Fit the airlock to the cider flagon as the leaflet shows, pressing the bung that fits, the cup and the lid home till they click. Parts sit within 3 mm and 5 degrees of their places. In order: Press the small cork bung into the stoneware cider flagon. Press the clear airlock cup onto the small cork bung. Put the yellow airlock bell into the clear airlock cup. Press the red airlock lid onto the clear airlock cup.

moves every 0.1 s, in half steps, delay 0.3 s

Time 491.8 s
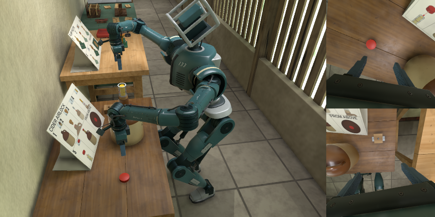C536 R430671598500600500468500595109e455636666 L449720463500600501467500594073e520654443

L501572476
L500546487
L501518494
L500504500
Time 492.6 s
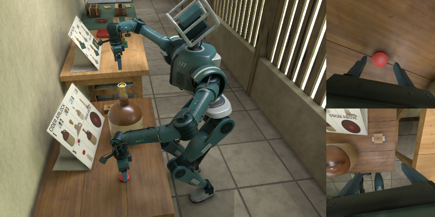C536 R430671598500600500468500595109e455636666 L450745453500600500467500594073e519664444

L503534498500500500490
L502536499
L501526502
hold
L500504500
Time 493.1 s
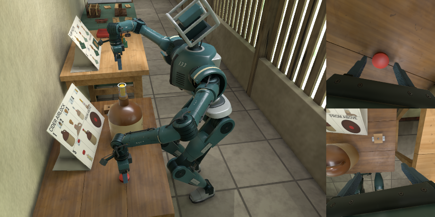C536 R430671598500600500468500595109e455636666 L450750453500600500467500594065e518666445

hold
L500500500500500500460
L500500500500500500460
L500500500500500500460
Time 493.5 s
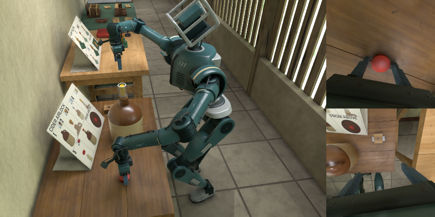C536 R430671598500600500468500595109e455636666 L450752453500600500467500594063e518667445

L500500500500500500460
L500500500500500500490
L500500500500500500490
L500500500500500500490
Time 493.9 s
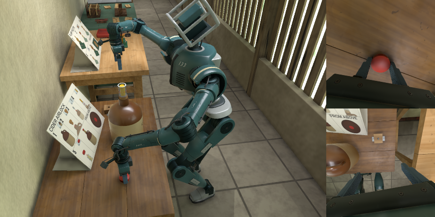C536 R430671598500600500468500595109e455636666 L450752453500600500467500594048e518667445

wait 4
L500474500e500480497
L500446503
L499420511
L499408521
L495400532
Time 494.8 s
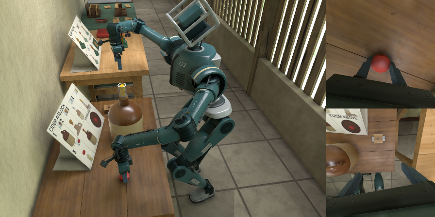C536 R430671598500600500468500595109e455636666 L450746453500600500467500594048e519663444

L494400541
L493402549e492454506
L494408553
L493408559
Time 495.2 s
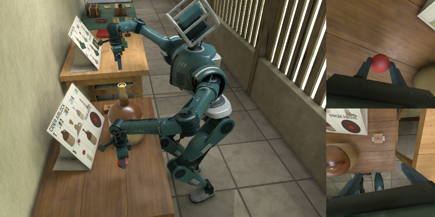C536 R430671598500600500468500595109e455636666 L449725460500600500467499594048e521656443

L492412560
L493412565
L493414565
L492412567e471452528
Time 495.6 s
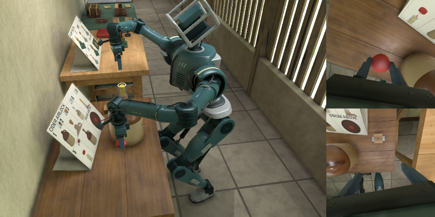C536 R430671598500600500468500595109e455636666 L448705472500600500467499594048e518647446

L492416567
L491416569
L492416570
L493418572
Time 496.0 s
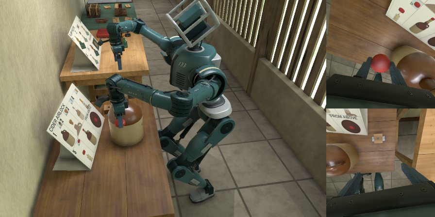C536 R430671598500600500468500595109e455636666 L446686487500600500467500594048e512638451

L496422575
L496430579e471454551
L499438585
L499456595
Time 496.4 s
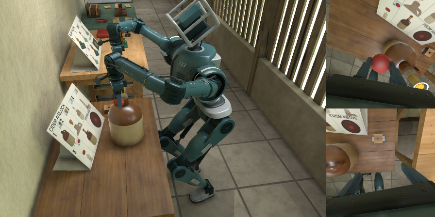C536 R430671598500600500468500595109e455636666 L445668503500600501467499594048e505629460

L501476598
L499492582
L500498564
L499502534
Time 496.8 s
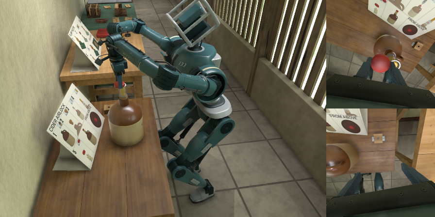C536 R430671598500600500468500595109e455636666 L445658522500600500467500594048e498622473

L500502510
hold
hold
L500518500e502500496
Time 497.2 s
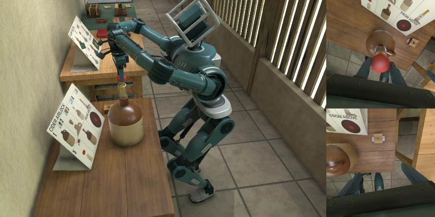C536 R430671598500600500468500595109e455636666 L445658531500600500467500594048e495621478

L501536502
L501536502
L500528500
L500522500
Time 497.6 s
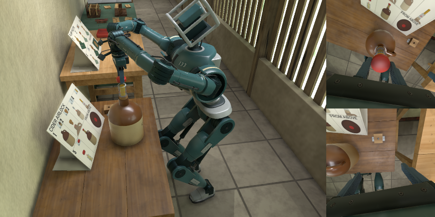C536 R430671598500600500468500595109e455636666 L445662531500600501467500594048e495621477

L500516500
L500508500
L500504500
hold
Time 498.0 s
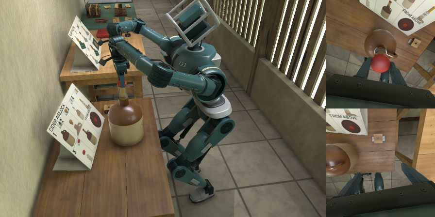C536 R430671598500600500468500595109e455636666 L445667531500600501467499594048e494624476

hold
L500506500
L500512500
L500514500
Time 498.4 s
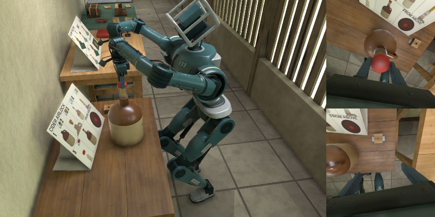C536 R430671598500600500468500595109e455636666 L445668531500600501467499594048e494624476

L500514500
L500518500500500500500
L500522500
hold
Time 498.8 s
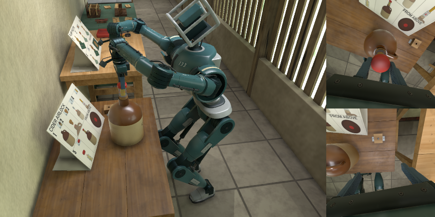C536 R430671598500600500468500595109e455636666 L445669531499600500467499594048e494624476

hold
L500516500
L500512500500500497513
L500510500
hold
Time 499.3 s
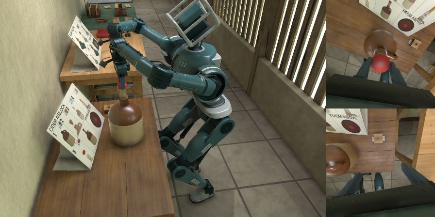C536 R430671598500600500468500595109e455636666 L445669531499600500467499594048e494625475

hold
hold
hold
hold
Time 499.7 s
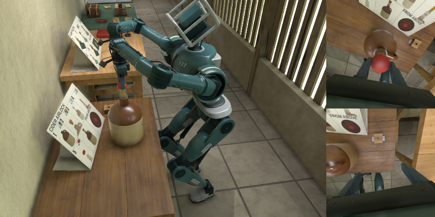C536 R430671598500600500468500595109e455636666 L445670531500600500467500595056e494625475

L500492500
L500482500
L502466499
L505454493500500500540
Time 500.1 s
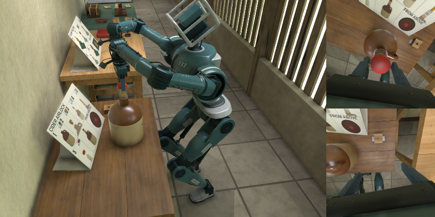C536 R430671598500600500468500595109e455636666 L445670531500600501467499594061e494625475

L519446469500500500540e527474486
L535446441498500501540
L546464420500500500538
L550488412
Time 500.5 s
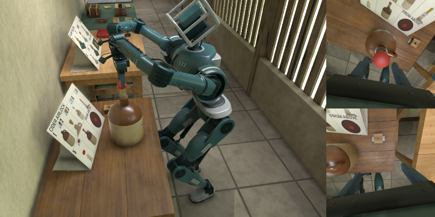C536 R430671598500600500468500595109e455636666 L446660529500600501467499594072e497621475

L553506409
L551514413e567520437
L543514428
L530512448
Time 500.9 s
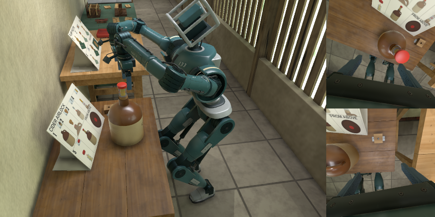C536 R430671598500600500468500595109e455636666 L457656510499600501467499594108e509623460

L514508473
L504502492
hold
hold
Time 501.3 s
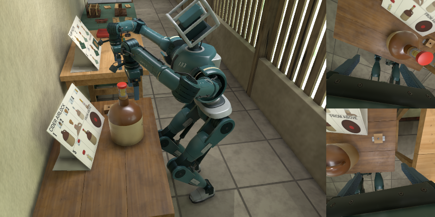C536 R430671598500600500468500595109e455636666 L464659498499600501467499595110e519626452

hold
hold
hold
hold
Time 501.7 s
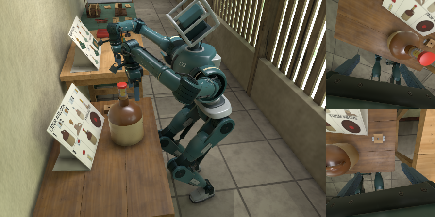C536 R430671598500600500468500595109e455636666 L464659498500600501467499595110e519626452

hold
hold
hold
hold
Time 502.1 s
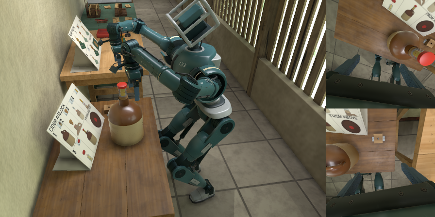C536 R430671598500600500468500595109e455636666 L464659498500600501467499594110e519626452

done
